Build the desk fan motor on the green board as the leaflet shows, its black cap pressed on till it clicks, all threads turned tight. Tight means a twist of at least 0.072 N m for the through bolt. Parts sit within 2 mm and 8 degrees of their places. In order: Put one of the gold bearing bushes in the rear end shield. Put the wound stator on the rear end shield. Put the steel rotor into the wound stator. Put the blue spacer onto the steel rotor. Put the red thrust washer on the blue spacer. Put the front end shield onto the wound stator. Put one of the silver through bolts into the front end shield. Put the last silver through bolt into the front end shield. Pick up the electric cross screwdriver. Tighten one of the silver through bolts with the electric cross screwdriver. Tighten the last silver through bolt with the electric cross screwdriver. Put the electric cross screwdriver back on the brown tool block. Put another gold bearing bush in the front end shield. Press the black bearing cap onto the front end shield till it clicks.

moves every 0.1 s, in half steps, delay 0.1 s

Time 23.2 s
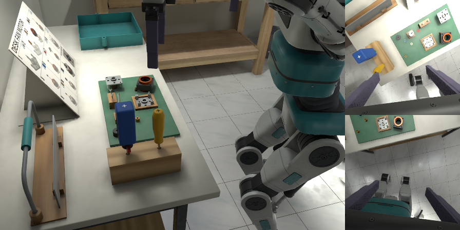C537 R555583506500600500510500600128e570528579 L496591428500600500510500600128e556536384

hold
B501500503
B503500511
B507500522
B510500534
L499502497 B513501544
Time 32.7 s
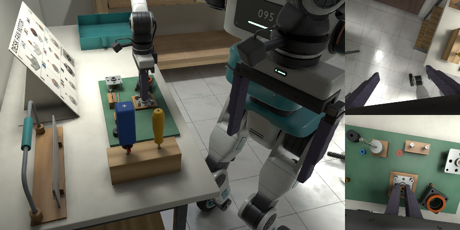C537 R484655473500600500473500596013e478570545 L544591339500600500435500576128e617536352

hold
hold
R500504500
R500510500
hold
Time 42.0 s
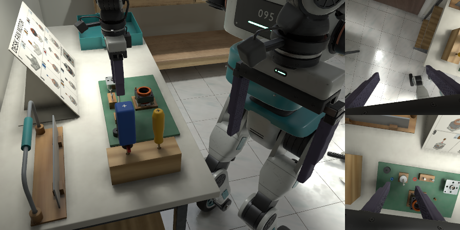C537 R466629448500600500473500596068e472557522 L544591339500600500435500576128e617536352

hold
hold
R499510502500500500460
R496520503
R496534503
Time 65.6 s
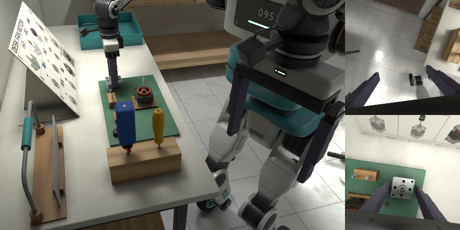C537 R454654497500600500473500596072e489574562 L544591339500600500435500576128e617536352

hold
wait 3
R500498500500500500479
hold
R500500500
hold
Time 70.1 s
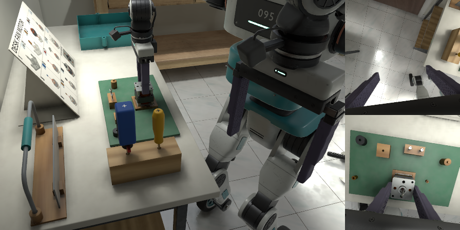C537 R483646472500600500473500596057e478567546 L544591339500600500435500576128e617536352

R500508500
hold
hold
R500502500500500500510
hold
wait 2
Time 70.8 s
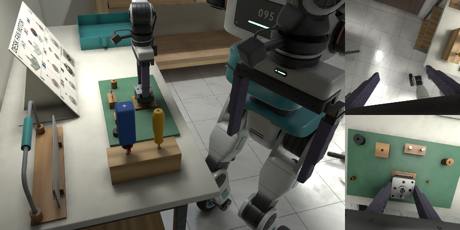C537 R483648472500600500473500596061e478568546 L544591339500600500435500576128e617536352

hold
hold
R500494500
R500482500
R490476497500506500500
R475478492500518500500
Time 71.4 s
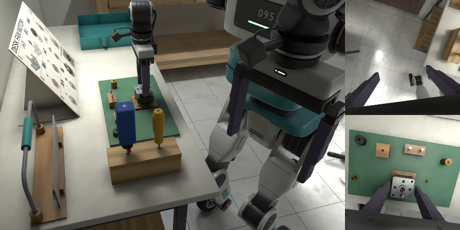C537 R483645472500600500474500596067e478567546 L544591339500600500435500576128e617536352

R451486487500532500500
R429494482500548500500
R420498477500556500500e488490474
R420498477499554502500e488486470
R432498481499544502500
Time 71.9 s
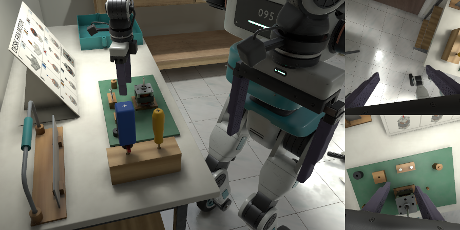C537 R466643468501600500514500599067e476566542 L544591339500600500435500576128e617535352

R455500487499530502500
R477500493499516502500
R490500497499506502500
hold
hold
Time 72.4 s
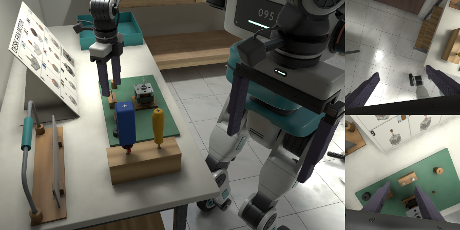C537 R457643465500600500533500594067e475564538 L544591339500600500435500576128e617535352

hold
hold
R498512504500508500460
R497524505500516500460
R497530505501514498460
R496526503500506500460
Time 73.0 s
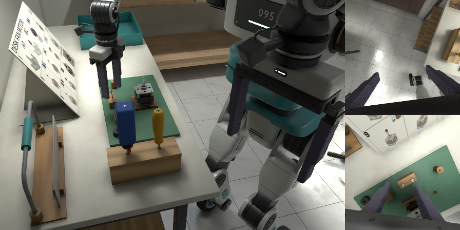C537 R457646466500600500540500592055e475565538 L544591339500600500435500576128e617535352

R497516501500502500475
hold
hold
hold
hold
R500500500500500500481
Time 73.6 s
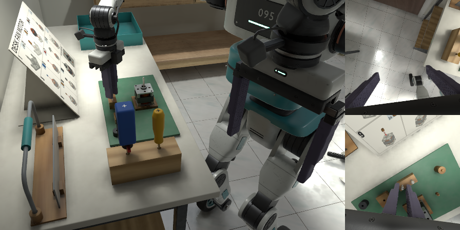C537 R457649466501600500542500591019e474566538 L544591339500600500435500576128e617535352

hold
hold
hold
R500494500
R500484500
R502466501
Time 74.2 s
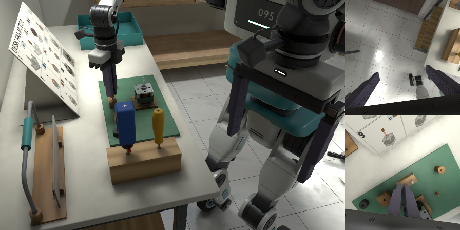C537 R457648466501600500542500591008e474566538 L544591339500600500435500576128e617535352

R504446500
R517436501502494501500
R537438502502482501500
R557446505500472500500
R575454505500466500500e510482516
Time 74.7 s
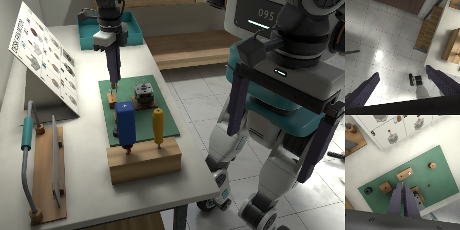C537 R463633467499600500533500594008e476563540 L544591339500600500435500576128e617535352

R584462505501462498500
R588468506501462498500
R581482507501464498500
R571498505501468498500
R552510503502476496500
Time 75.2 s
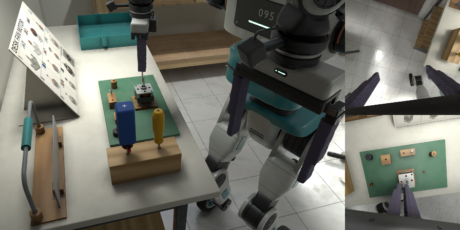C537 R485625468499600500499500600008e478560543 L544591339500600500435500576128e617535352

R528516502501488498500
R511514501
R504508500
hold
hold
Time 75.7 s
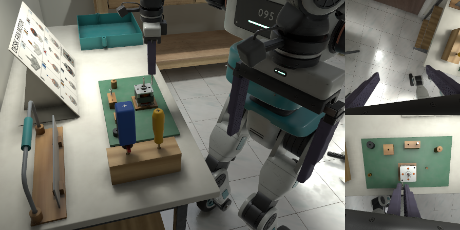C537 R491628469500600500491500600008e477560542 L544591339500600500435500576128e617535352

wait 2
R498510499500498500500
R498520499
R498524499
R498524499
R500520500
